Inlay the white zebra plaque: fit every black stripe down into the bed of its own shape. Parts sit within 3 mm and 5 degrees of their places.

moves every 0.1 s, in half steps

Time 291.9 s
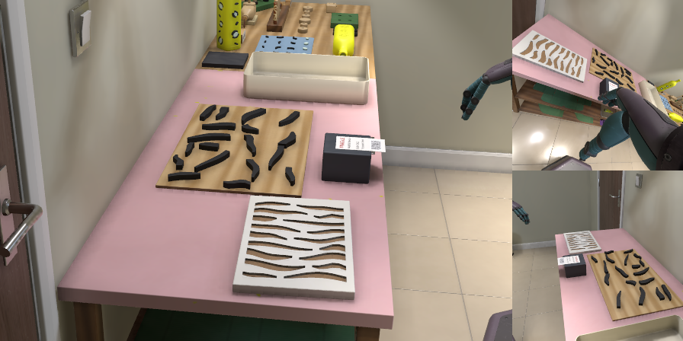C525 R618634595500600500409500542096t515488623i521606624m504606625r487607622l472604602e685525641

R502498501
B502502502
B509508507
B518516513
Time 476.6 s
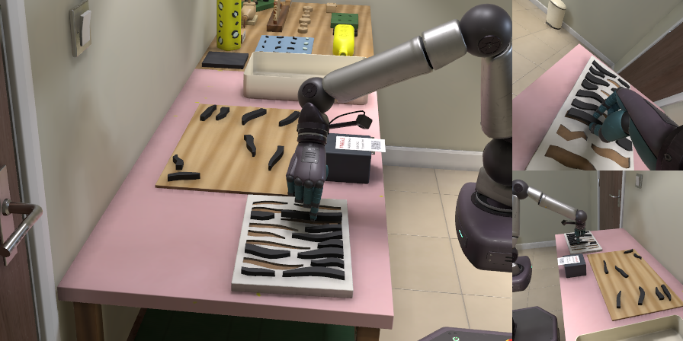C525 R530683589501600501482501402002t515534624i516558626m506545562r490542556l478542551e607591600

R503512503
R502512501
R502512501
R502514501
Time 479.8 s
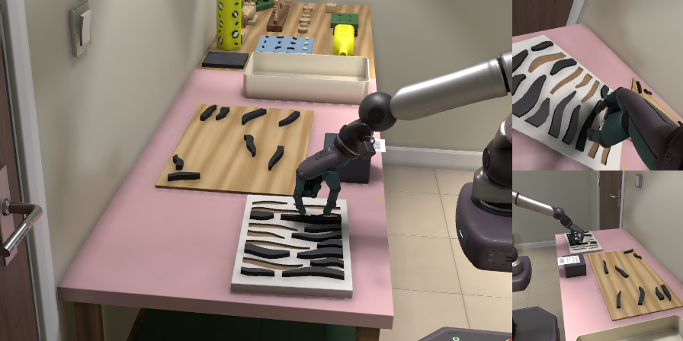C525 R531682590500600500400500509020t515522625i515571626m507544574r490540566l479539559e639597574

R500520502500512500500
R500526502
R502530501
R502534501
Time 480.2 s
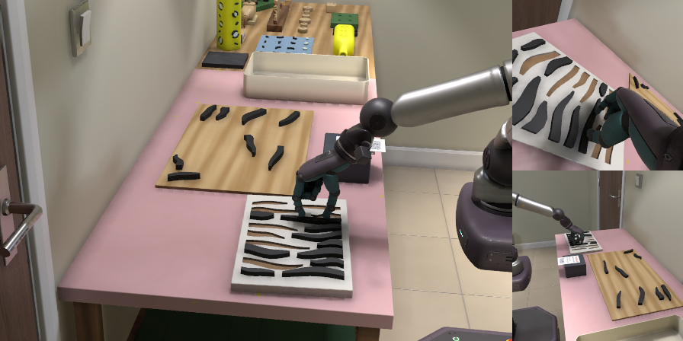C525 R531684590499600500401499515020t515521625i515570626m507544574r490540566l479539559e638599571

R504534501i499501500
hold
hold
R504534501t501502500i500502500
Rt501503500i500503500
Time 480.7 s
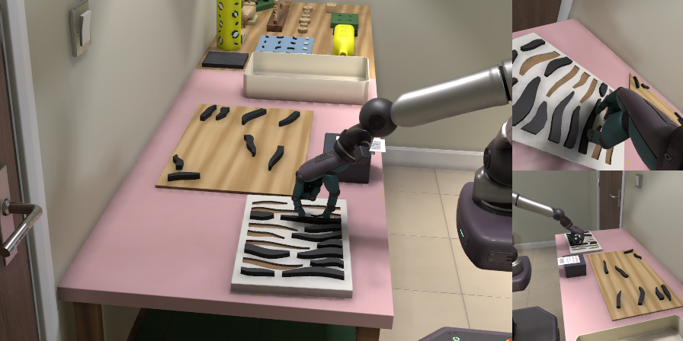C525 R530684590499600499401500515021t514521624i515570625m507544574r490540566l479539559e637599571

hold
Rt501502500i500502500
Rt501501500i500501500r500500499
R506530500i500501501m500500499
R506514499e506508490
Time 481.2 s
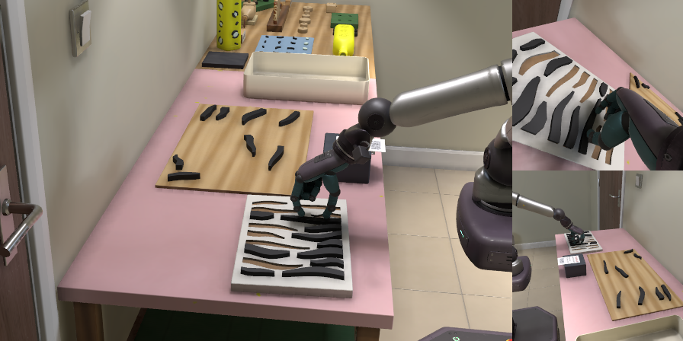C525 R530684590500600499401500515022t515520624i515570624m507544574r490540565l479539559e637599571

R505496505t501500501i500503501m499500500r500500501
R501478527502502500500t500499501i499504501m500500501
R492462558500506500500
R481456598500510500500i500503500
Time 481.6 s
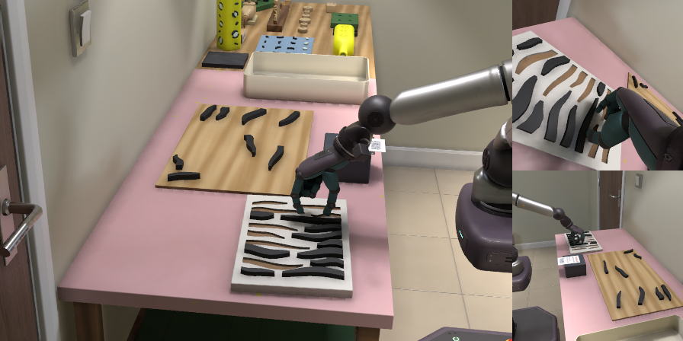C525 R530682593500600500401500516024t515520625i515574625m506544574r490540566l479539559e638599572

R476462626500514500500i500501500
R472476643500516500500e439472546
R472484651500516500500e432476550
R471488654500516500500
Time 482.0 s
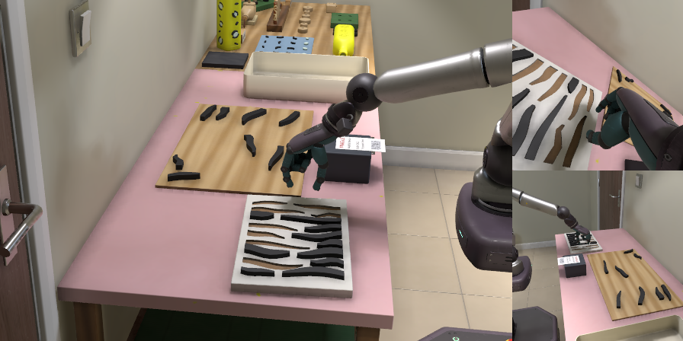C525 R526677613500600500403500523025t515519625i515575625m507544574r490540566l479539559e630595579

R471490656500516500500
R471492656500518502500
R471494656500518502500t500502500i500499500e418494558
R471496656500518502500t500501500i500498500e413502555
